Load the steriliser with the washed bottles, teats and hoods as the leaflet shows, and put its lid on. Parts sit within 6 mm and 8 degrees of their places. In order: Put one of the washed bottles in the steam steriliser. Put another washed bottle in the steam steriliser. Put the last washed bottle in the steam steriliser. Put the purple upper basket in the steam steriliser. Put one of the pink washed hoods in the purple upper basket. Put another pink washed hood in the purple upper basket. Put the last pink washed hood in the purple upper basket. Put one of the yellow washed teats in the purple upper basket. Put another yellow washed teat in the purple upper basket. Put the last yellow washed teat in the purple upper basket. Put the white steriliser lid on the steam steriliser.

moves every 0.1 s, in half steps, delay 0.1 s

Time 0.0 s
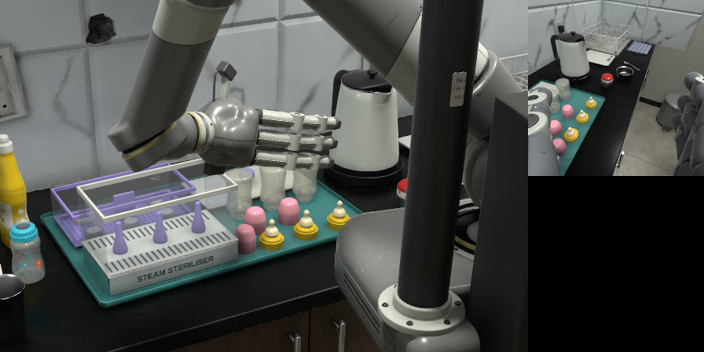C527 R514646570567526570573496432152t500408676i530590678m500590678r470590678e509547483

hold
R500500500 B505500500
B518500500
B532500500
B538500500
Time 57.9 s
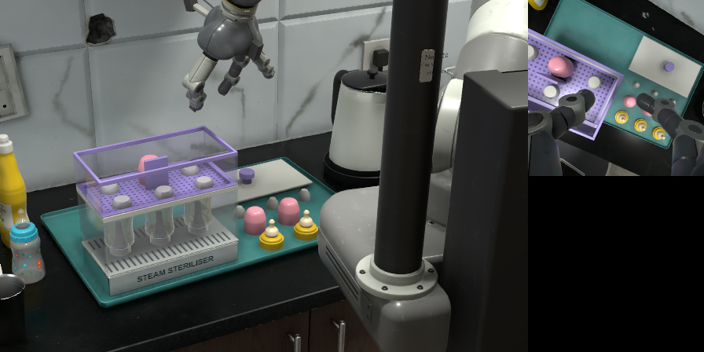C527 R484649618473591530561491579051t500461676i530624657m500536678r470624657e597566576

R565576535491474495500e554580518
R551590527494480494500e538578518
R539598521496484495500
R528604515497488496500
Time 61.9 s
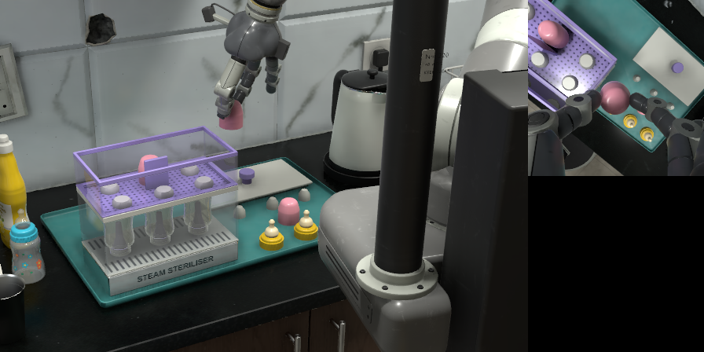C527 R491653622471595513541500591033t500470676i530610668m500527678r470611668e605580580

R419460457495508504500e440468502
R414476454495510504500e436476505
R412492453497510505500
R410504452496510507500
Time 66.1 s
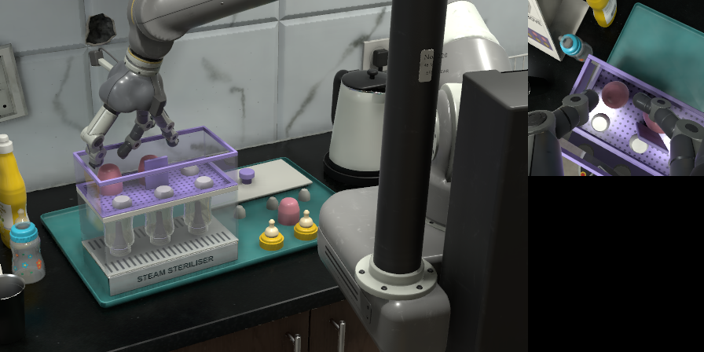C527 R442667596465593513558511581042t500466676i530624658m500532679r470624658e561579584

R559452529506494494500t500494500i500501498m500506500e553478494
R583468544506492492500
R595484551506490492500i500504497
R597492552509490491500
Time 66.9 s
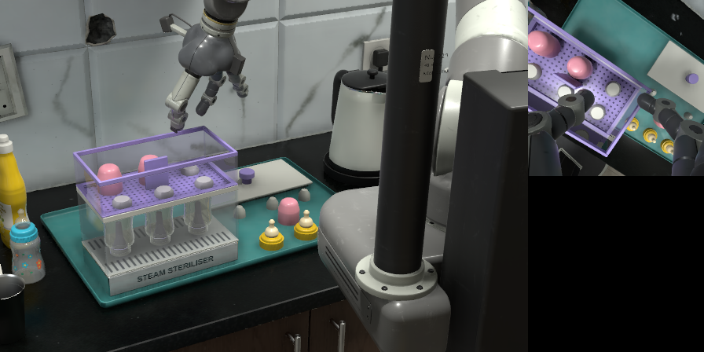C527 R477658615472594521548495587053t500461676i530624657m500537679r470624657e589572581

R596512549509492491500i500502498e567510486
R593520547509492491500e564516486
R590534548511492492500e560522489
R585548545510492494500e557530492
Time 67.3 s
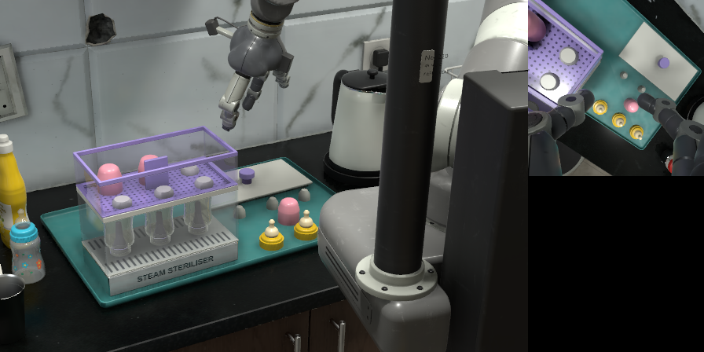C527 R496660625476594525543487590054t500461676i530622659m500537679r470624657e604575577

R576562540508494493500e550540495
R568576534507494495500
R554590526506496497500
R540596519505498496500e519560510
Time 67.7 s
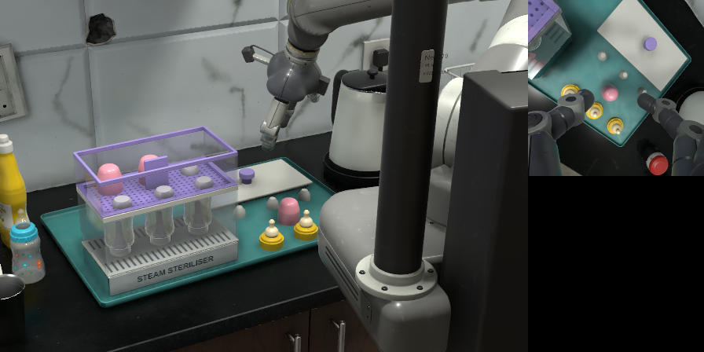C527 R515676635478593530536479591054t500461676i530622659m500538679r470624657e616584576

R526600514504498497500
R516598508
R508580502e499548511
R502556501e498538508
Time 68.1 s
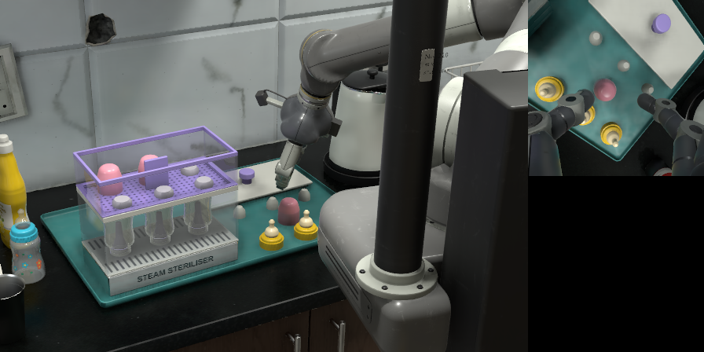C527 R520698638479593531534477591054t500461676i530622659m500538679r470624657e619597579

R500528500e497522505
hold
hold
hold
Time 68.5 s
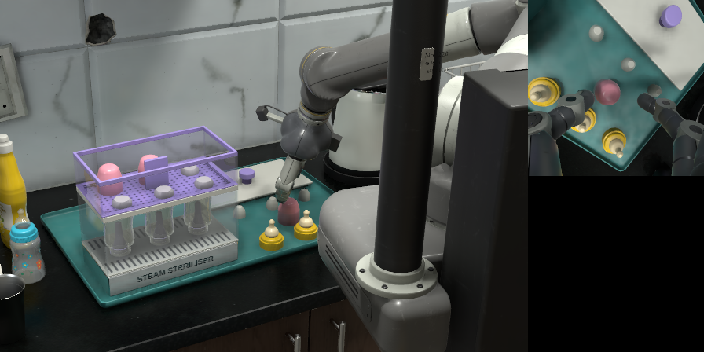C527 R520703638479593532535477591054t500461676i530622659m500538679r470624657e619602580

R500516500
R500532500
R499540502502500501500
R499540502t500505500m500495500e498530504
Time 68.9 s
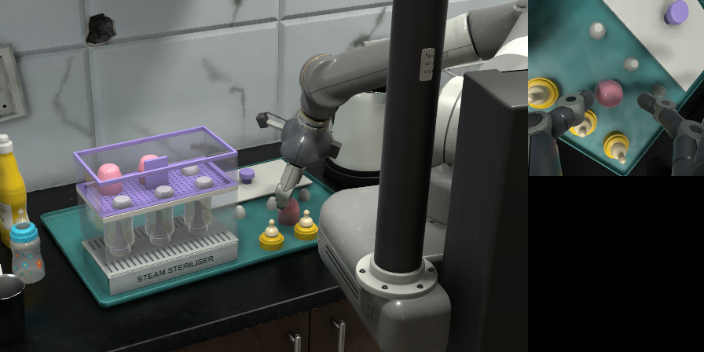C527 R520708638479592532535476591054t500461676i530622659m500538679r470624657e618604580

R498538499m500494500e498532504
R500530500t500505500m500494500e499522502
R500516500t500505500m500494500e496512503
R501506498501500498500t500506500i500502498m500494500e503506499
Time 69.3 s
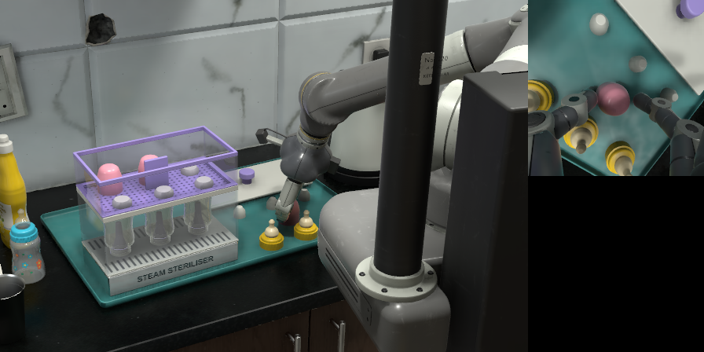C527 R520715638479592532535476591043t500465676i530622659m500532679r470624657e618610581

Rt500505500m500494500e503502499
Rt500502500m500496499
Rt500502499i500500499m500493498r500497502
Ri500498501r500495504
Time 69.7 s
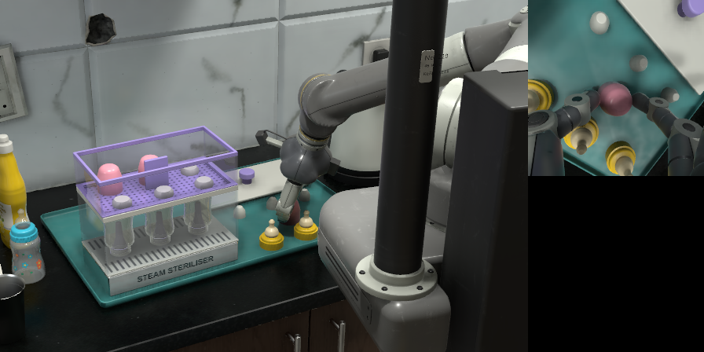C527 R520715638480592533535475591038t500468676i530621660m500529679r470624657e618611581

R500496500i500498502m500494498r500493505
R500474500r500492506
R498446499
R496418498i500501499m500496499r500495504e507444490
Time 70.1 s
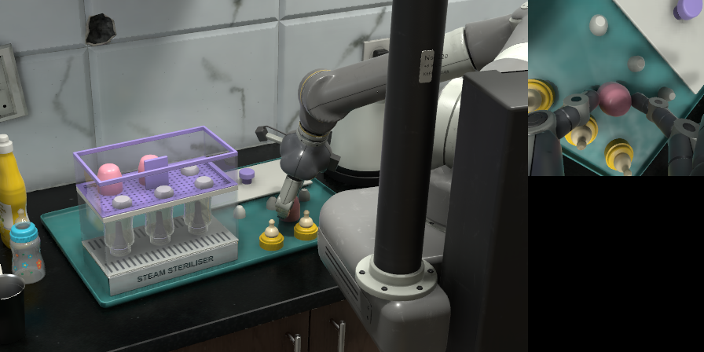C527 R520713638480592533534475591038t500467676i530616664m500528678r470617663e618609581

R493400496e507438488
R488394493500500500500e500430487
R482394491r500498501e494426486
R474394486503500499500e485424485
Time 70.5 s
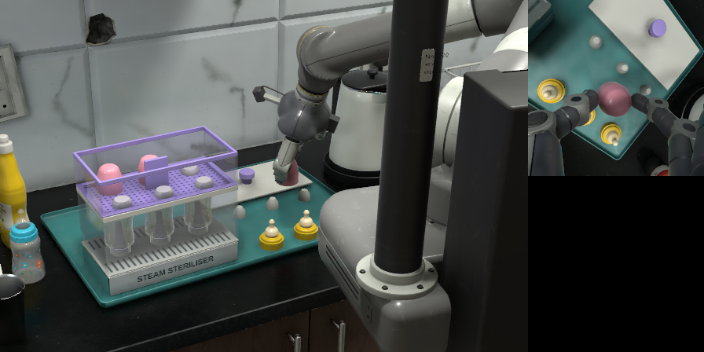C527 R519693637479592534535475590038t500467676i530614666m500528678r470612667e619595578

R462398482e477430488
R451406474504500497500e465436493
R440416468505500498500
R428428461505498498500
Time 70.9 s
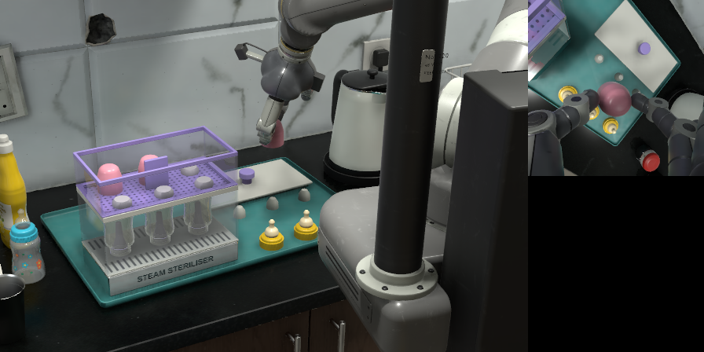C527 R509668632480591537535471589038t500467676i530614666m500528678r470610668e614580576

R419442457506500497500
R412456453508500498500e419454502
R406464450508500498500e416466505
R408470451508500498500e412470503
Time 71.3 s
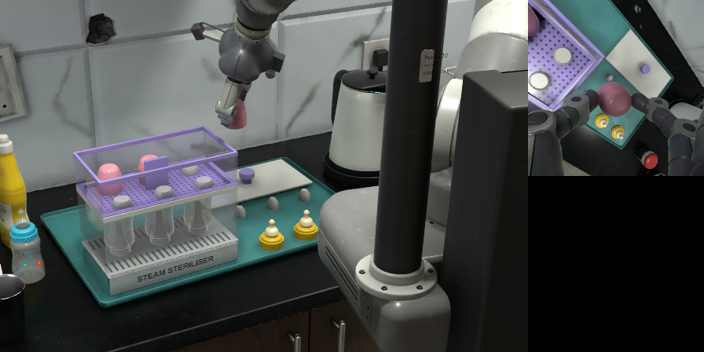C527 R491656622482589541534466588038t500467676i530614666m500528678r470610668e599567575

R414478454508498498500e414474500
R433494464505498498500e432486500
R456506476504500500500e453498502
R481508490e478502504
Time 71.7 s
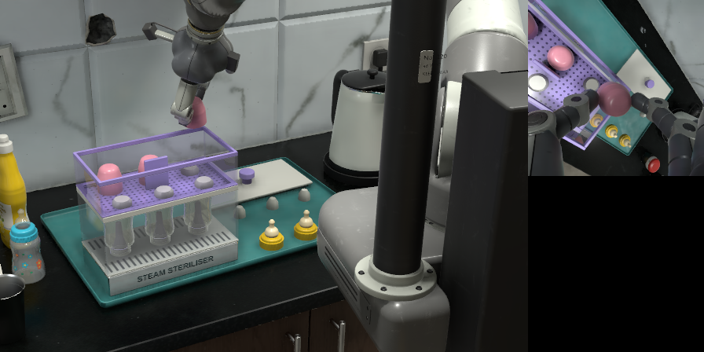C527 R474653613483587546533461586038t500467676i530614666m500528678r470610668e581562576

hold
hold
hold
R500522500497500501500
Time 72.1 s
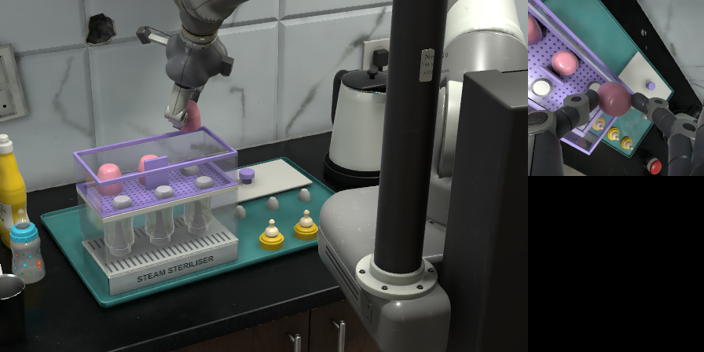C527 R473654613483587547533460586038t500467676i530614666m500528678r470610668e578562576

R500546500496500500500
R500562500496500500500
R500566500e495540522
R501558498499500502500
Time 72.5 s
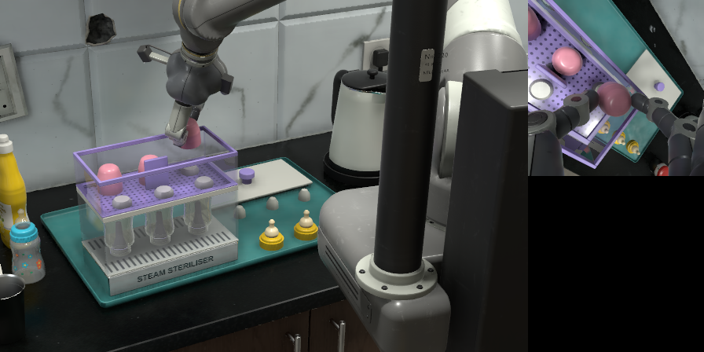C527 R473664613483588544533463587038t500467676i530614666m500528678r470610667e577566579

R502542501
R502530501
R499522497
R499520497
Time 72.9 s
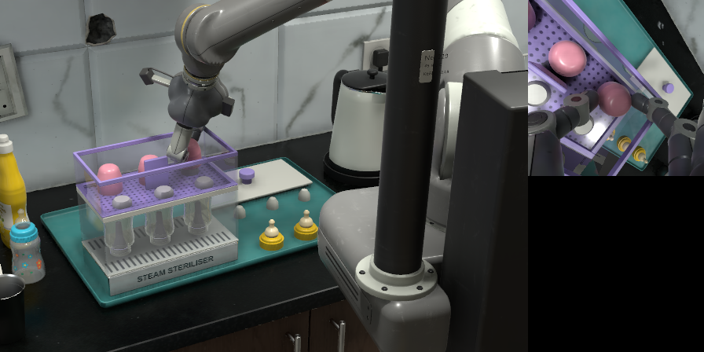C527 R473673613483588544533463587038t500467676i530614666m500528678r470610667e576572582

R500516500
R502510501
hold
hold
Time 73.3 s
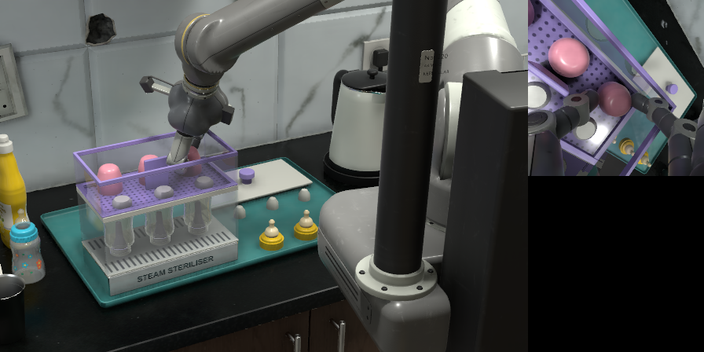C527 R473676612482588544533463587038t500467676i530614666m500528678r470610667e575574583

hold
R499498502t500502499i500501499m500498499
Rt500501500i500501500m500499500
R500496500t500498500i500501499m500501500
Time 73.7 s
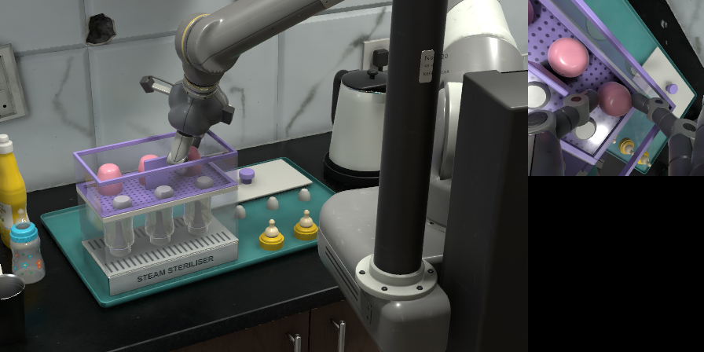C527 R473676613482588544533463587038t500467676i530613667m500529678r470610667e575574583

Rt500497500i500501499m500503500
Ri500500501m500502500
Rm500502500r500501499
Rt500501500i500505496r500507495
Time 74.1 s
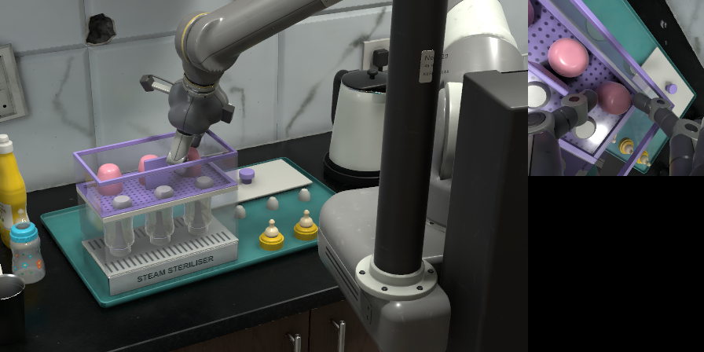C527 R473676613482588544533463587043t500465676i530614666m500531678r470610667e575573582

Rt500501500i500509492r500510493
R500496500i500510492r500509494e504504502
R500478500i500509492r500507494e506492497
R500458500t500505500i500508493m500495500r500505496e506478489
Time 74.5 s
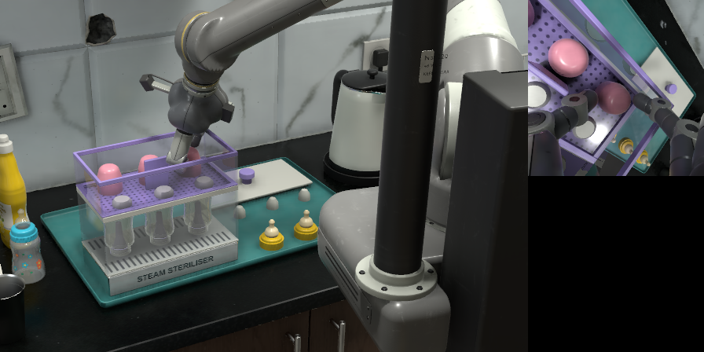C527 R473676613482588544533463587043t500465676i530617664m500532678r470620661e575574583

R501440498m500494500e511468483
R507434499497502501500t500505500m500494500e518466480
R530442503494512506500t500505500m500495500e539466478
R554456504489522512500t500502500m500497499
